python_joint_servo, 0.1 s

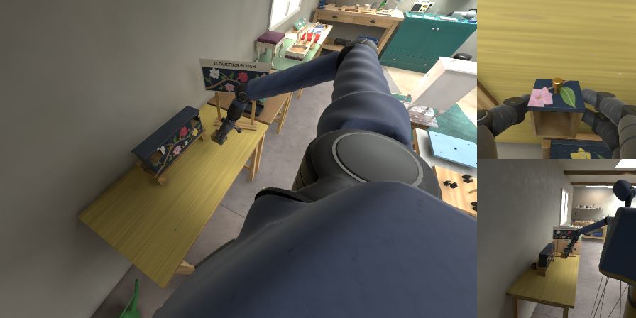R joints 85 74 -111 110 -42 -16 11, 710 -503 119, 38 12 -92, -29 96 0, 65, tips 0 -44 177, 15 43 178, -15 43 178. Torso joints 902. Base. Camera 109 -63 859, 43 -42 -80, -70 -71 0
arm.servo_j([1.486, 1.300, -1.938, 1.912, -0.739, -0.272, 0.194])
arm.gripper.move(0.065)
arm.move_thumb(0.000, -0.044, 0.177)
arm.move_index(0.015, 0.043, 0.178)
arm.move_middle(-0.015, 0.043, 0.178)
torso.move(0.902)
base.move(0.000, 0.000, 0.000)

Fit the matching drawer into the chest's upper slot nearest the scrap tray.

arm.servo_j([1.527, 1.282, -1.895, 1.935, -0.829, -0.266, 0.254])
arm.gripper.move(0.050)
arm.move_thumb(0.000, -0.030, 0.174)
arm.move_index(0.015, 0.031, 0.177)
arm.move_middle(-0.015, 0.032, 0.177)
